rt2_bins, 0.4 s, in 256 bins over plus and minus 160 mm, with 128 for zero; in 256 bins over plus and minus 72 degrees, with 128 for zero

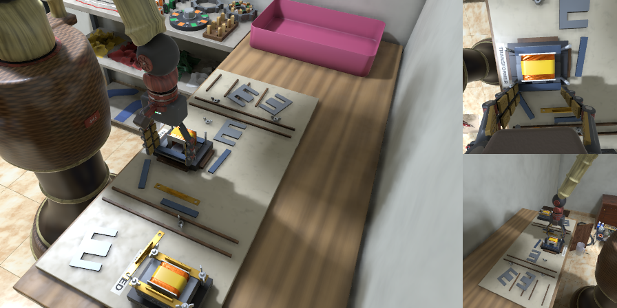R 509 -52 63, 0 0 -100, 100 -1 0, 95. Base. Camera 875 -547 692, -26 64 -72, 91 41 4

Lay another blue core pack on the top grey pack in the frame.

0 128 128 128 128 128 128 50 128 128 128
